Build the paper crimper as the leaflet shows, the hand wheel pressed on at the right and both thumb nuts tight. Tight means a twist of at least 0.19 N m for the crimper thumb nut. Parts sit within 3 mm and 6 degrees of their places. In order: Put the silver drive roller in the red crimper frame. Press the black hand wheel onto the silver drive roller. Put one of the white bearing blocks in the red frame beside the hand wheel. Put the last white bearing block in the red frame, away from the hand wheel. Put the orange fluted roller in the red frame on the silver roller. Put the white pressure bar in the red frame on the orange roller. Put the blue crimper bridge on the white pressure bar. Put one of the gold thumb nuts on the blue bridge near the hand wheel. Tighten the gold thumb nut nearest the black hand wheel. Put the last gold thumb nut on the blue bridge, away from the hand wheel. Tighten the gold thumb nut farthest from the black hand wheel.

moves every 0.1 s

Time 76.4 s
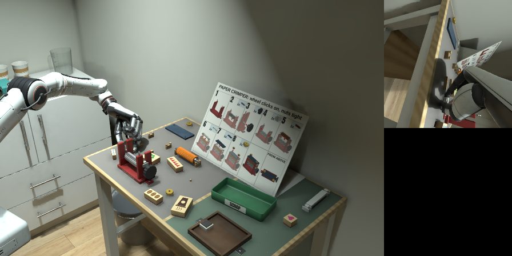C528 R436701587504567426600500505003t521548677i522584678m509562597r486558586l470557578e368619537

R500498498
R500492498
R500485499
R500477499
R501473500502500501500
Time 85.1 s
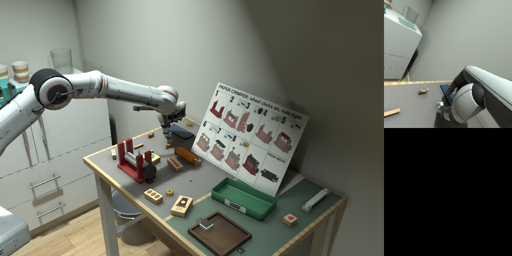C528 R474692614503597523503477597018t522539677i522594678m509561605r486557594l470556584e400602506

R497499500497486488500
R497500500497487488500
R497500500497487488500
R497499500496486488500
R497499500496486488500
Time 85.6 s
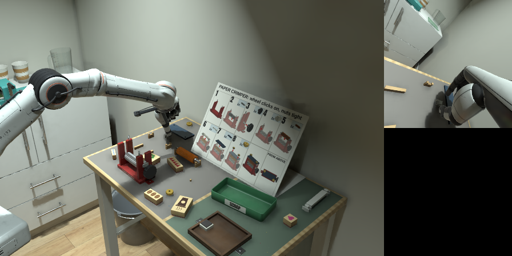C528 R474692614521596520472486595018t522539677i522594678m509561605r486557594l470556584e399603507

R497500499497487488500
R497500499497488489500
R497499499497489490500
R497500499498491493500
R498500499498494495500
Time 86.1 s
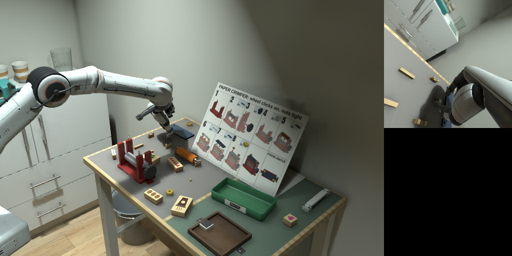C528 R473692615535591522451498587018t522539677i522594678m509561605r486557594l470556584e398602508

R500499499499497497500
R500498500500498499500
R499499499500499500500
hold
hold
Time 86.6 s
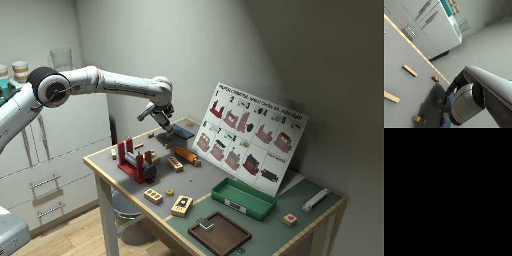C528 R473692614537590522447500585018t522539677i522594678m509561605r486557594l470556584e397602508

hold
hold
R500506499
R500514499
R500516499
R500511499
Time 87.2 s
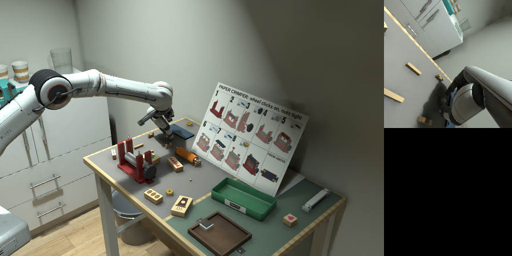C528 R474698614536591522447500585018t522539677i522594678m509561605r486557594l470556584e398604509

R499506499
R499504499
hold
hold
Rt500503500i500498500
Rt500505500i500495500
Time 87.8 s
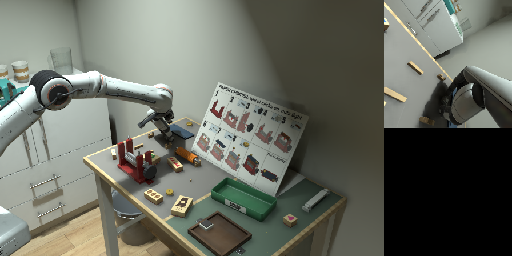C528 R473700614536590522447500585016t522540677i522593678m509561605r486557594l470556584e399605509

Rt500505500
Rt500504500i500495500
Rt499504500i500495500
Rt499504500i500495500
Rt500504500i501495500
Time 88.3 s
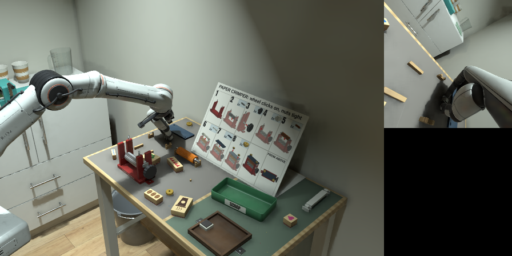C528 R473700614536590522447500585005t521547677i522585678m509561605r486557594l470556584e399605509

Rt500504500i500495500
Rt500504500i500497500
Rt500503499i500496499
Rt501506498i501493498m500500497r500500497l500500497
Rt501509497i502490496m500500495r500500496l501500496
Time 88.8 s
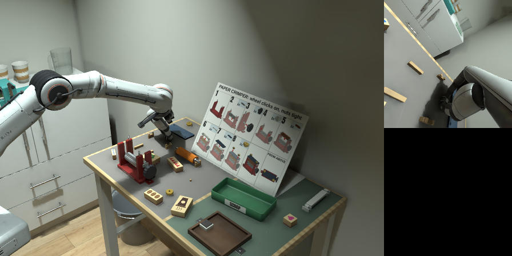C528 R473700614536590522447500585002t521549677i522583679m509562603r486557592l470556583e399605509

Rr500500496l501501496
Rt501511497i501490497m500500495r500500496l501501496
Rm500500496r500500496
Rm500500496r499501496l501501497
Ri502490497m500500496r499501496l500501497
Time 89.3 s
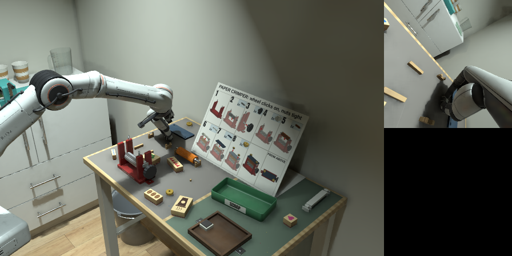C528 R473700614536590522447500585002t521549676i522582678m509562597r486558585l470557577e399605509

R499497500
R499488499m500500496r500501496l500501497
R499476498m500500496l500501497
R496469494
R491470487500499500500m500501497r500502498l500501498
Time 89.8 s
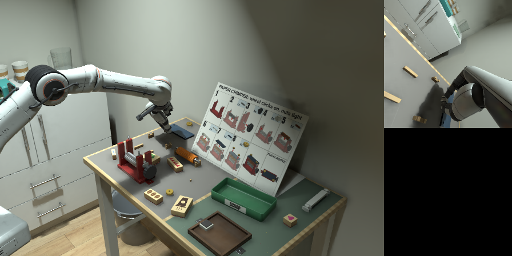C528 R473691614537590522447500585002t521549676i523582678m509562591r486559581l469559573e397600508

R483473476500498500500
R476476465500497500500
R472477460500496501500
R471478459499496502500
R471479459499496502500
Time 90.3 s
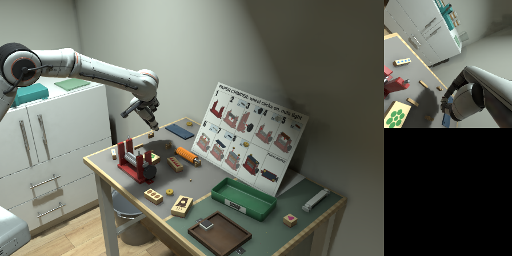C528 R461678596536590526443499582002t521549676i523582678m509563590r486560580l469559572e386580494

R471479459499496502500
R471478459499496502500
R471478459499495502500
R471479460498495502500
R473480460498496502500
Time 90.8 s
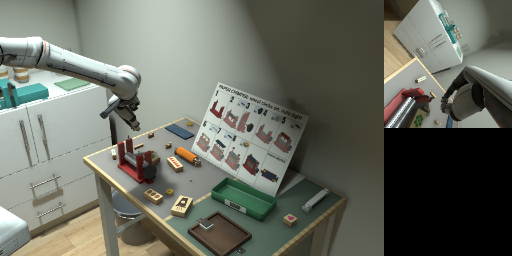C528 R445667574533590529437498577002t521549676i523582678m509563590r486560580l469559572e371567479

R476488465499497502500
R481498472499497502500t503511497i501490497m500501499r499501499
R488509484
R496515494
R499514500
